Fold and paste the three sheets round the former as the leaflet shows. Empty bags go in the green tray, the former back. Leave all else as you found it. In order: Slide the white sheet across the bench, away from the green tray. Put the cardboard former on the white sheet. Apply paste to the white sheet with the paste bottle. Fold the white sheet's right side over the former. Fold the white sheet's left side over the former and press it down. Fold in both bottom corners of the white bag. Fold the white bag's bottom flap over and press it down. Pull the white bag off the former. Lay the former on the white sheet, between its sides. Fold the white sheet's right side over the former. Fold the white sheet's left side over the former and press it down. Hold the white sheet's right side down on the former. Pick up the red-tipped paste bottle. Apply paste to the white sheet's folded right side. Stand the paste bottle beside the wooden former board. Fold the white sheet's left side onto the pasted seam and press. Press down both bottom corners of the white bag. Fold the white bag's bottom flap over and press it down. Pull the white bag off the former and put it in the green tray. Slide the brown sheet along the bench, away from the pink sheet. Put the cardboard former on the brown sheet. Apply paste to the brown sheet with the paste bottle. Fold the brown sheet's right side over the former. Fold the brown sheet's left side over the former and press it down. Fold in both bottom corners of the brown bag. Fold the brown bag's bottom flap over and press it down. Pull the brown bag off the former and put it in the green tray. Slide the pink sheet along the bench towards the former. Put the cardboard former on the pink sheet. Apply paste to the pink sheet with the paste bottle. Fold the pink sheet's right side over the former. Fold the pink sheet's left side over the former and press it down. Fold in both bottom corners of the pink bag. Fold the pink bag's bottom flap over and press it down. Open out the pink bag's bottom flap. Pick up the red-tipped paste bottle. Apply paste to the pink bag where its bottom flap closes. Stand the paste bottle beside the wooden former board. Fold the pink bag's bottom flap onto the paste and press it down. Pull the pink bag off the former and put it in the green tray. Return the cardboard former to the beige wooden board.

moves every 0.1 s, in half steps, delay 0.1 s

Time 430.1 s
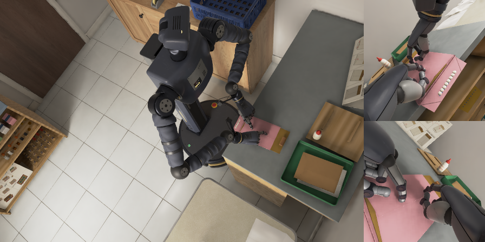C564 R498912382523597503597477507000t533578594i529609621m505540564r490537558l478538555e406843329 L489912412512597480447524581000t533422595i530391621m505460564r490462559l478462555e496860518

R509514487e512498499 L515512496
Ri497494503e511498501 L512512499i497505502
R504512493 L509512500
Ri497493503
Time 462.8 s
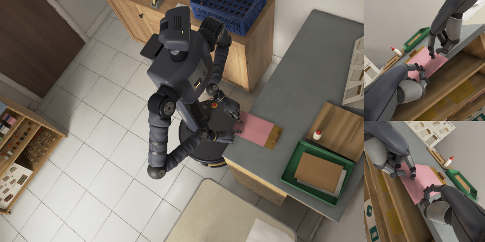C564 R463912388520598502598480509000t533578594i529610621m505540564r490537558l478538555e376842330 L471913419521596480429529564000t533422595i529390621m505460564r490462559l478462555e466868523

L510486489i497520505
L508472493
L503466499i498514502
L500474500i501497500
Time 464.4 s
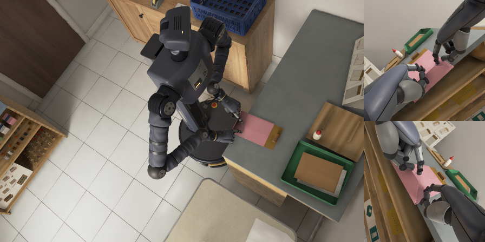C564 R463912388520598502598480509000t533578594i529609621m505540564r490537558l478538555e376842330 L472906418519597483429526566000t533422595i529390622m505460564r490462559l478462555e467868522

Ri499491503 L509510518499514502500
L509512522501518503500
L509514522502518501500
L507516517502514501500e534480522
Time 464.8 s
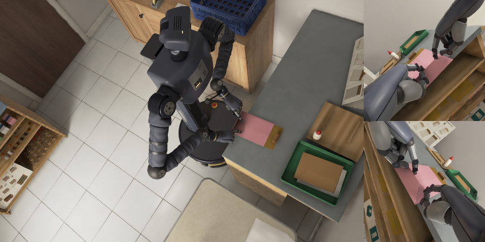C564 R463912388520598502598480509000t533578594i529609622m505540564r490537558l478538555e376842330 L474909423516597481438525574000t533422595i529390622m505460564r490462559l478462555e474864528

Ri500492503 L505516512501508503500e525486513
L501518507e510494507
L500518504500500500500
L498514504
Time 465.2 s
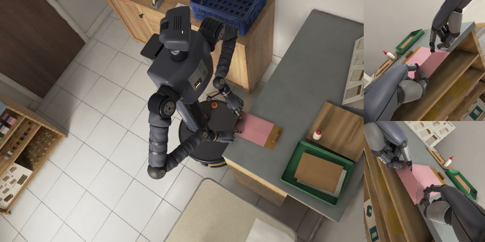C564 R463912388520598502598480509000t533578594i529610622m505540564r490537558l478538555e376842330 L474912425514597481440524576000t533422595i529389621m505460564r490462559l478462555e477862530

R497510496 L501514503t499500500i500501500
R500510496 L504512500
R503510495 L508510497i500504501
R506510492 L512508495i500505502
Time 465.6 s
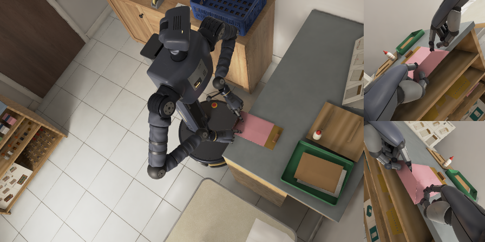C564 R463912387520598502598480509000t533578594i529610622m505540564r490537558l478538555e376842330 L474913425515597479440525576000t533422594i529387620m505460564r490462559l478462555e477862530

R511510487 L515508492t499499500
R514510485i498493502 L521508490
R517512484 L522508487i500504502
R517512484i498495501 L522508487i500505502
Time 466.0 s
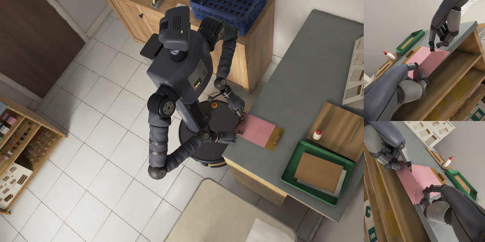C564 R466911386520598503598480509000t533578594i530607622m505540564r490537558l478538555e378841329 L477913423515597479441526576000t532423595i529388620m505460564r490462559l478462555e478862529

R517512484i498496501 L522510487i500506502
R518512482i498497501 L522510487i499506503
R517512484i497497501 L521510488t500498499
R514512485 L519510489i499506503
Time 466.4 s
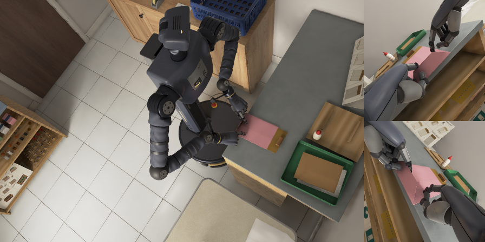C564 R469911383520598503598480509000t533578594i529607622m505540564r490537558l478538555e380841329 L481912420515597479441526576000t532423595i529388621m505460564r490462559l478462555e480863527

R511512487i498498501 L515510492t500498498i499507503
R507510490i498497501 L512510495
R510506494i498497501 L509510496
R519496498i498498501
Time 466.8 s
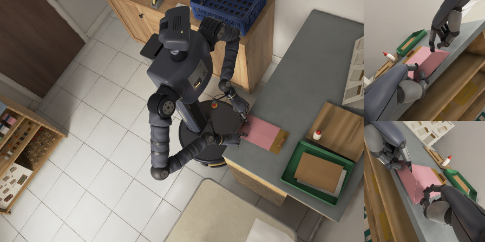C564 R471911382520598503598480509000t533578594i528608622m505540564r490537558l478538555e381841328 L482912419515597479441526576000t533423595i529388621m505460564r490462559l478462555e481863527

R519482498i499498501 Lt500497498
R512466499
R499470515498500499500i501502499 Lt499498497
R487492540501500494500i502503499e496516513 Li500508503
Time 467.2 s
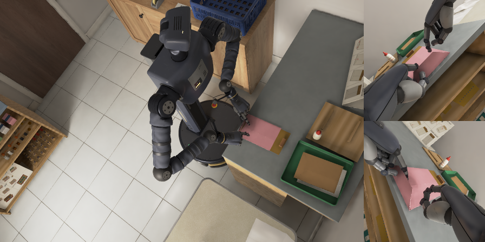C564 R474906382518598502598482509000t533578594i527606623m505540564r490537558l478538555e384840327 L483912419515597479440526576000t533422595i528388621m505460564r490462559l478462555e481863526

R484510550502500492500 Lt499498497
R486518542500500491500 Lt499497497i500509503
R490522529i500501500
R493526514501500498500 Li500510503
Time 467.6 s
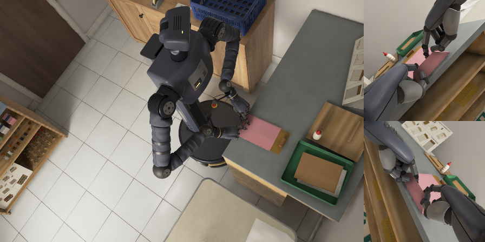C564 R470909392524597502597476508000t531581590i529609622m505540564r490537558l478538555e381846332 L483913419515597479440526576000t532422595i528388621m505460564r490462559l478462555e481863526

R496530507
R496530503t502496506 Li501511503
R498526504t502494511 Li501512503
R498522504t503493513 Li501512503
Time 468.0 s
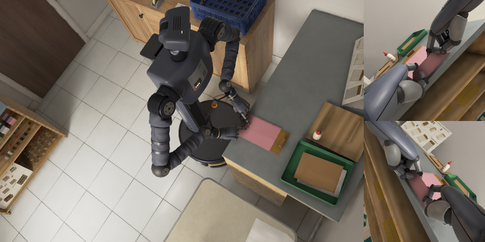C564 R469912392526597503596474508000t532583584i528611621m505540564r490537558l478538555e379847334 L483912419516596479440526576000t532421594i528389621m505460564r490462559l478462555e481863526

Rt502492515 Lt500499499i501512503
hold
Rt503488518i501498500 Li501512504
Rt503489518 Li501512504
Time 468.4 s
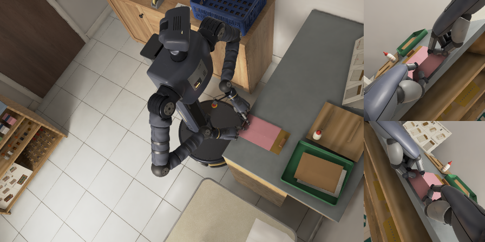C564 R470912392527596503596473507000t532584584i528612621m505540564r490537558l478538555e379848334 L483912419515597479440526576000t532421593i529390620m505460564r490462559l478462555e481863526

Rt503488519i502497501 Lt501500500
Rt503487520
Li501513504
Rt503486520 Lt500500501
Rt503484521 Li500512504
Rt503483522
Rt503482523 Lt499501501
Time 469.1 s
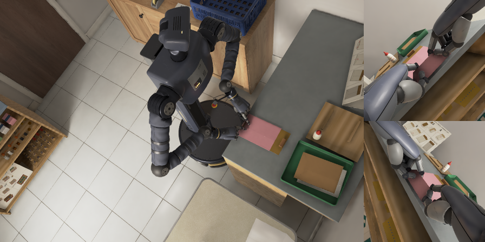C564 R470912392527596504596473507000t532583586i529610621m505540564r490537558l478538555e378847334 L483912419515597479440526575000t533421594i529391621m505460564r490462559l478462555e481863526

Rt503481524 Li501511504
Rt503480524
Rt503478525 Li501510504
Rt503477525
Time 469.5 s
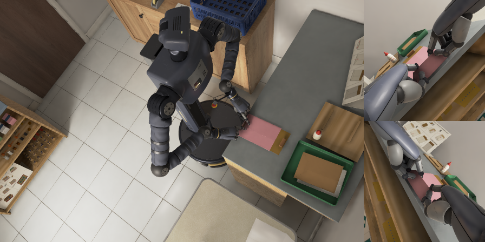C564 R469912392528596504596472508000t532582588i529610621m505540564r490537558l478538555e378847334 L483912419515597479440526575000t533422594i529391622m505460564r490462559l478462555e481863526

hold
Rt504476525 Li501509503
Rt500501499i500498501 Li501511503
Li501511503
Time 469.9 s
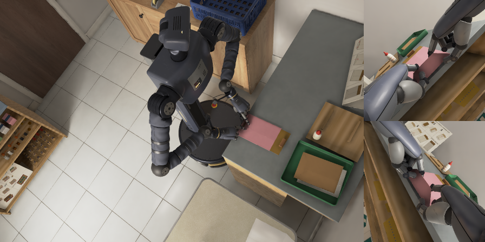C564 R469913392527596503596473508000t534565609i529610621m505540564r490537558l478538555e379848334 L483912419515597479440526576000t533423594i529390622m505460564r490462559l478462555e481863526

Rt499507494 Li501510503
Rt499509491 Li501509503
Rt499508491
Rt499505495 Lt499499501i501508502
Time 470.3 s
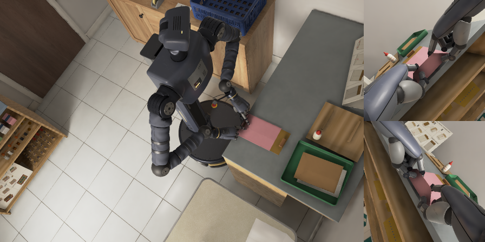C564 R469913392526596503596473508000t534572603i529611621m505540564r490537558l478538555e379848334 L483912419515596479440526576000t533422594i529391622m505460564r490462559l478462555e481863526

Rt499504495i501497501
Rt499505494i501496501
Rt499505493
Rt498505493i501495502 Li501509503
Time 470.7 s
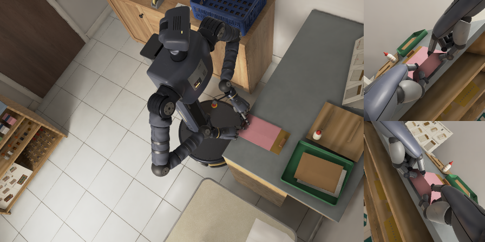C564 R469913393526596503596474508000t534575598i528612620m505540564r490537558l478538555e379848334 L483912419515597479440526576000t532421594i529390621m505460564r490462559l478462555e481863526

Rt498505493
Rt498505493 Lt500501502
R504508497
Rt498505494i502494503
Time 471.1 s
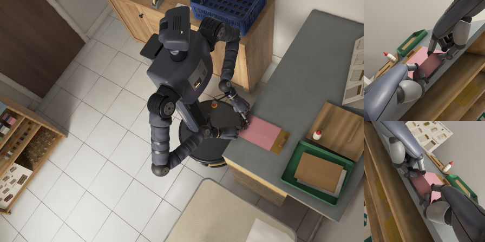C564 R469913393526596503596474508000t533577595i528612620m505540564r490537558l478538555e379848334 L483912419515597479440526576000t532421594i529390621m505460564r490462559l478462555e481863526

Rt498505494i502493503
hold
Rt498506494
Ri503492503 Li501510503
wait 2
Rt497506494i503491503
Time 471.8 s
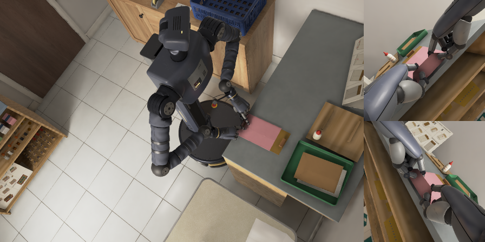C564 R469913393526596503596474508000t533577595i528611621m505540564r490537558l478538555e379848334 L483912419516596479440526576000t533422595i529390621m505460564r490462559l478462555e481863526

hold
Ri503490503
Rt497507494 Lt499500500
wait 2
Ri504489504
R508504497 L503506499t500499499
R516492499 L504494493
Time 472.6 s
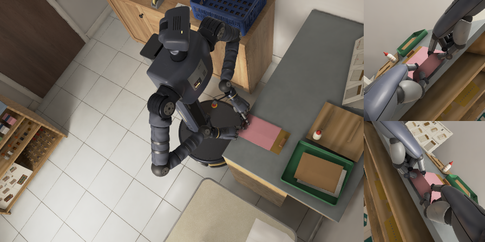C564 R469913393526596503596474508000t533578595i528612620m505540564r490537558l478538555e379848334 L483912419516596479440526576000t532422595i529390621m505460564r490462559l478462555e481863526

R519478503i504488504 L505480489t500499499
R511464501t498506493i502491503 L504466493e516500490
R502464501i501493502 L501464498i500504501
R497480501t500503495i501497501 Li499495499
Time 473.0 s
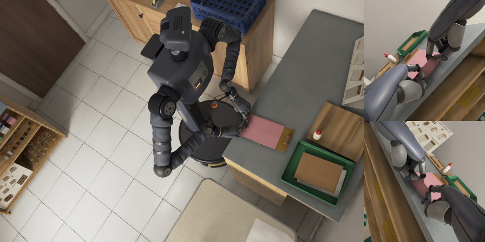C564 R472907393524597502597475508000t531581593i532603624m505540564r490537558l478538555e382847332 L484907417515597481440524576000t533422595i530399624m505460564r490462559l478462555e483863524

Ri501498500 L500496500i499491497
Rt500502495i501499500
Rt500502496i500500499 Li500495498
Rt500501497i499498500
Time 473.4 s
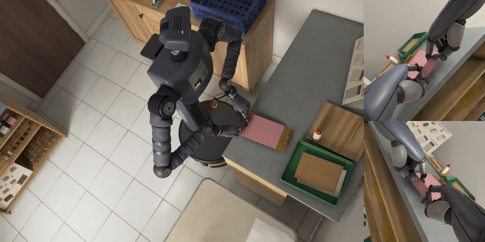C564 R471906393524597502597476508000t531582591i532604623m505540564r490537558l478538555e382846332 L484905418515597481440524576000t533422595i529392622m505460564r490462559l478462555e483863524

Rt500500499i499500500
Rt501499500
Rt501499501i499502500
Rt501498502i498503499
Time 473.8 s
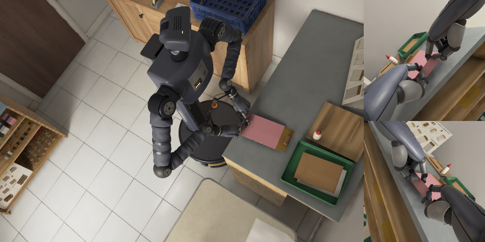C564 R471906393524597502597476508000t532581590i531604623m505540564r490537558l478538555e382846332 L484905417515597481440524576000t533422595i529390621m505460564r490462559l478462555e483863524

Rt501497504i498505499
R500506500i499504499 L500506500
R500510500 L500510500
R500514500t500499501 L500514500
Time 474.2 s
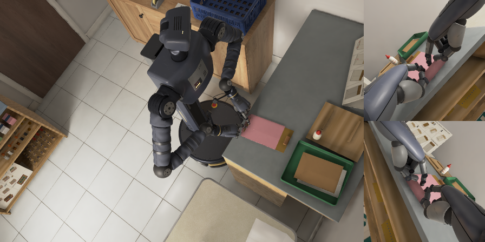C564 R471906393524597502597476508000t533579593i529609622m505540564r490537558l478538555e382847332 L484906417515597481440524576000t533422595i529390621m505460564r490462559l478462555e483863524

R500518500e504502500 L500516500
R500516500 L499518502
R500512500 L499516502
R500508500 L498514504
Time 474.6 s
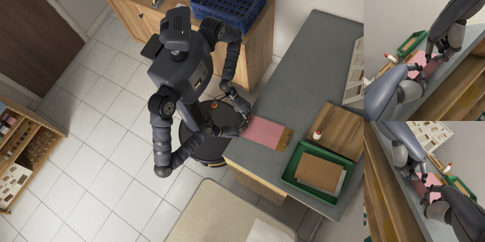C564 R471910393524597502597476508000t533578594i529610622m505540564r490537558l478538555e382847333 L484910418514597481440524576000t533422595i529390621m505460564r490462559l478462555e482864524

L496512504
R500500500 L497510505
L497510505
R500494500
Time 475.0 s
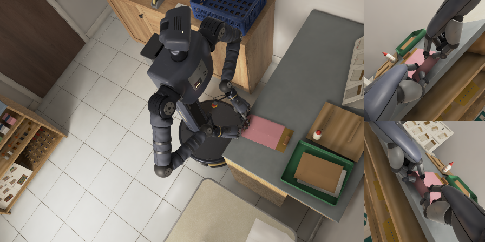C564 R471911393524597502597476508000t533578594i529610622m505540564r490537558l478538555e382848333 L483912418515597481440524576000t533422595i529389621m505460564r490462559l478462555e481863525

R500488500 Li499503501
R500484500
R500482500 Li499504502
R500480500
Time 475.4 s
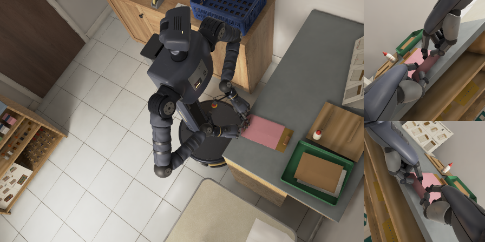C564 R471908393524597502597476508000t533578594i529610622m505540564r490537558l478538555e382847332 L483912419515597480440525576000t533422595i529388620m505460564r490462559l478462555e481863525

R500478500 Li499505502
R500474500
R501470498 L501504503i499506502
R500468500
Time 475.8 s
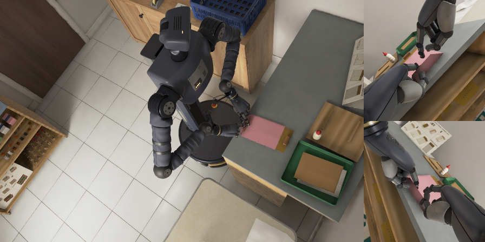C564 R471903393524597502597476508000t533578594i529610622m505540564r490537558l478538555e382845331 L483912419515597480440525576000t533422595i529388621m505460564r490462559l478462555e481863525

R502468501
R500480500 Li499506502
R500494500
Li499507503
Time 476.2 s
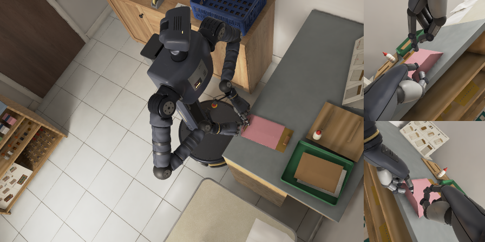C564 R471897393524597502597476508000t533578594i529610622m505540564r490537558l478538555e382844330 L483912419515597480440525576000t533422595i529389621m505460564r490462559l478462555e481863525

hold
R504500497
R524500483499498502500 L499504502502500501500
R551500465500496504500e542482479
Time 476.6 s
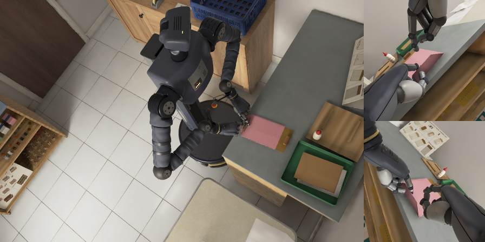C564 R472897392524597502597476509000t533578594i529610622m505540564r490537558l478538555e384843329 L483912419515597480440525576000t533422595i529389621m505460564r490462559l478462555e481863526

R570500450501494507500e556472472
R581500442498494508500e562470475
R583498441498494508500e564470479
R581498440499494506500e564466479
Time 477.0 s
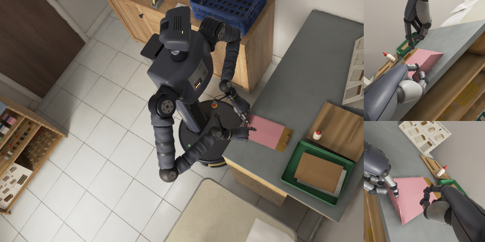C564 R488897381519598502597481513000t533578594i529610622m505540564r490537558l478538555e397837324 L483912418515597480440525576000t533422595i529390622m505460564r490462559l478462555e481863526

R581498440499494506500 Li500505501
R583498441498494508500
R580502444499494506500
R573510449499494506500
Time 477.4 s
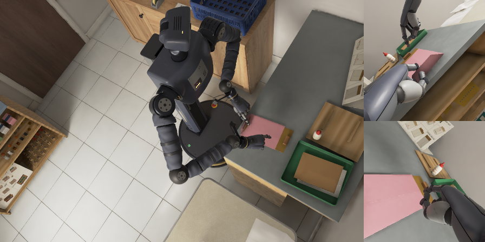C564 R506897368513599502597487518000t533578594i529610622m505540564r490537558l478538555e412829321 L483912418515597480440525576000t533422595i529390621m505460564r490462559l478462555e481863526

R549532464
R525552481
R506554492502500501500 Li499506502
R500540496
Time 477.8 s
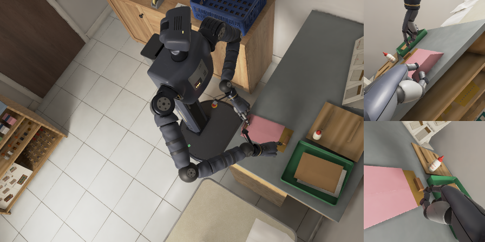C564 R515906361510599502597490520000t533578594i529610622m505540564r490537558l478538555e420830323 L483912418515597480440525576000t533422595i529390621m505460564r490462559l478462555e481863526

R498528499 L501498503
R496522500 L502488501
R498512499i500501499 L500478496505496503500
L496472489508490506500i499502501
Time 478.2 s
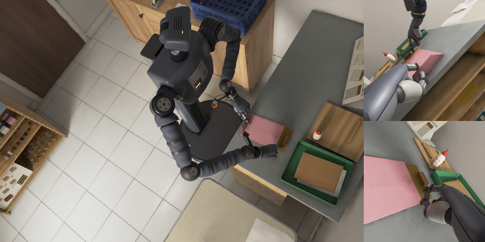C564 R515911361511599503597489520000t533578594i529611621m505540564r490537558l478538555e420832325 L483910419515597481440524576000t533422595i528395623m505460564r490462559l478462555e481864525

Ri500499500 L495470484511488510500i500497499
Ri499498501 L492470485513486511500i500495499e493522456
Ri499497501 L487474491511488510500i501495498
L480482499509492509500
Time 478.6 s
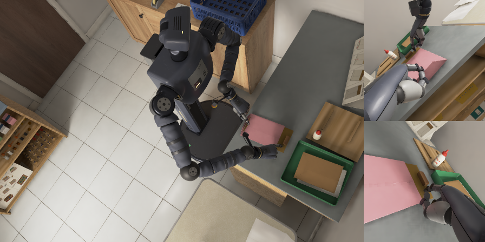C564 R515911361511599503597488520000t533578594i529612620m505540564r490537558l478538555e420832325 L482905416510599489432515572000t533422594i528393622m505460564r490462559l478462555e480867519

Ri499497501 L476492508506494505500
L470500514504498502500
Ri499497502 L467510517
L470516516
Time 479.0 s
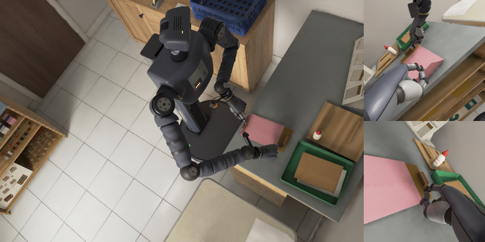C564 R515911361512599503597488520000t533578594i529611621m505540564r490537558l478538555e420832325 L475903418506600494429509570000t533422594i529390621m505460564r490462559l478462555e475869517

Ri499496502 L475524514
L481528511
Ri499497501 L491520504
L499506502
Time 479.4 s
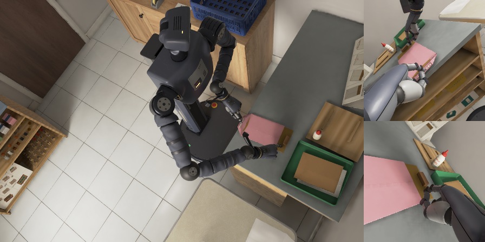C564 R515911361512599503597488520000t533578594i529611621m505540564r490537558l478538555e420832325 L470907421506600494429509570000t533422594i529390621m505460564r490462559l478462555e472869519

Ri499497501 L506486496496500498500
L515474492496500496500
Ri500496501 L525480486493498492500e514500494
L529496483491496491500
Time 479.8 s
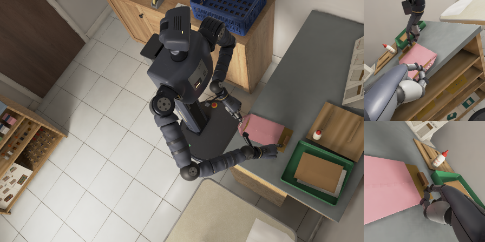C564 R515911361512599503597488520000t533578594i529610621m505540564r490537558l478538555e420832325 L472905420509599491429512569000t533422594i529390621m505460564r490462559l478462555e473868519

L515516487493494492500
L498528495495492493500
R496506500 L491530500496492496500
L495528502
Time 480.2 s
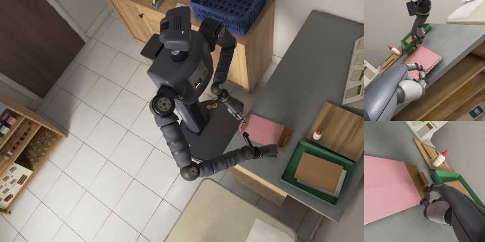C564 R515911361512599503597488520000t533578594i529610621m505540564r490537558l478538555e420832325 L475908418514598487427519566000t533422594i529390621m505460564r490462559l478462555e472869519

R498506499498500504500i499496502 L499524502500498500500
L501520503500498500500
R502506496 L501514503i500501501
R505508494
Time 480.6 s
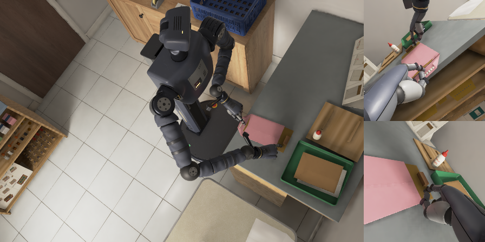C564 R515911361512599503597488520000t533578594i529610621m505540564r490537558l478538555e420832325 L474913418516598486425521563000t533422594i529389621m505460564r490462559l478462555e470869519

R508508493
R509508491i498497501e515492501 Li499504502
R508508493e513492500
Ri497499500e508498502
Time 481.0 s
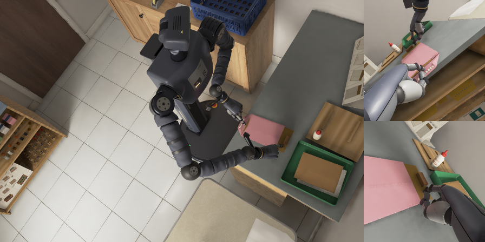C564 R517910360512599503597488521000t533578594i530607622m505540564r490537558l478538555e422831325 L474913418516598485426522563000t533422594i529387620m505460564r490462559l478462555e470869519

Ri497500500 Li499506502
Ri497501500
Ri496501500 Li499506502
Li498507502
Ri497501500 L503504499
Ri497501500 L504496496i498508503
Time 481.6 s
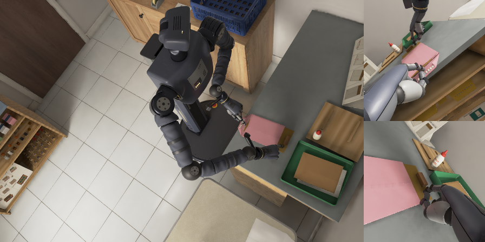C564 R517910360512599503597488521000t533578594i529609622m505540564r490537558l478538555e422831325 L474913418516598485426522563000t533422594i529388620m505460564r490462559l478462555e470869519

R500508496 L509486491
L509474491e510502489
Ri498500500 L506462496e512500495
Ri499499500 L510454503499506497500i501497499
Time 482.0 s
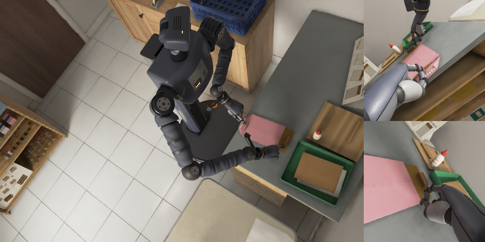C564 R518911360512599503597488521000t533578594i527611621m505540564r490537558l478538555e422831325 L475910417516598486425521563000t533422594i527395623m505460564r490462559l478462555e471869518

Ri500499500 L516452508496512496500i501495498
Ri500498501 L521452511494514495500
L524454510494512495500
Ri500497501 L515470505496508496500
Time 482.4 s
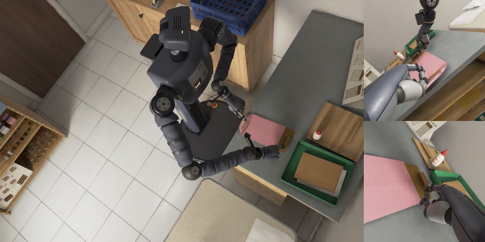C564 R518911360511599503597488521000t533578594i527612621m505540564r490537558l478538555e422831325 L479899418518597482431525568000t533422594i528391622m505460564r490462559l478462555e476867521

Ri501497501
hold
hold
hold
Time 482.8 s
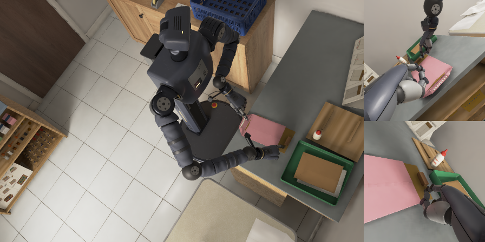C564 R518911359511599503597488520000t533578594i529611621m505540564r490537558l478538555e422831325 L480895419519596480434528570000t533422594i528390621m505460564r490462559l478462555e478865523

Ri500497501
Lt500501501
Ri500496502 Lt499514514i499501501m500501510
Lt495541529i497502502m500492537r500500502l500500501
Lt489568530i496503503m500464556r500499503l501500502
Lt486567517m499442548r500498506l501499503
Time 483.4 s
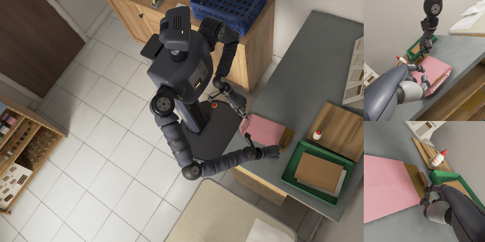C564 R518911359512599503597488520000t533578594i529610621m505540564r490537558l478538555e422831325 L480895419519596480434528570006t530446616i526391623m508459589r490462560l478462555e478865523

Ri500497501 Lt487553500m500443524l501500502
Lt492529495m503469504
Lm501485499l501500501
Ri500496501 Lr500499501
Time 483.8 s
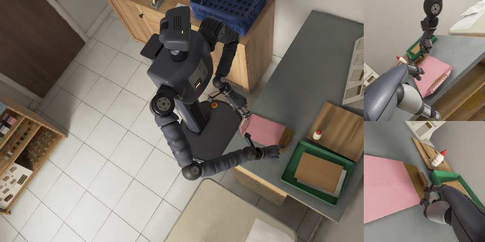C564 R518911359512599503597488520000t533578594i529610621m505540564r490537558l478538555e422831325 L480895419519596480434528570095t516507624i524394624m505400626r490461565l479462558e478865523

hold
L507500499497498501500t500493501i500509501m500508500l500499502
L528498494489490504500t500488501i500516501m500513500r500500501
L551496488480484508500t500485501i500514501m500513501l500499501e516492508
